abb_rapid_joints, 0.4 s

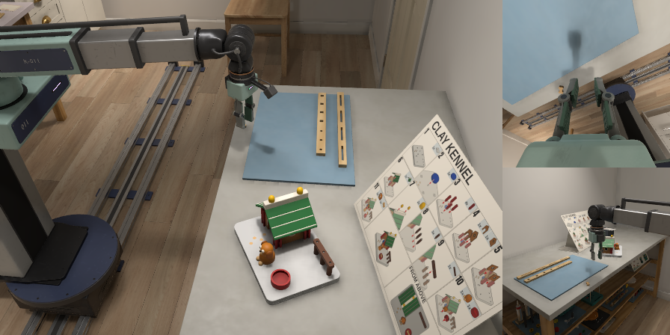R joints 0 94 129 129 0 -93 29, 768 3 107, 1 0 -100, -48 -88 -1, 28. Torso joints 615. Camera 936 -1012 826, -12 74 -66, 99 12 -4
MoveAbsJ [-0.1,93.9,129.0,128.9,0.2,-93.5,28.8], vmax, fine, tool0;
g_MoveTo 27.8;
Set_torso [614.7];

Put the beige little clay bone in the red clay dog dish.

MoveAbsJ [-8.2,90.1,120.3,120.2,-0.1,-90.0,48.2], vmax, fine, tool0;
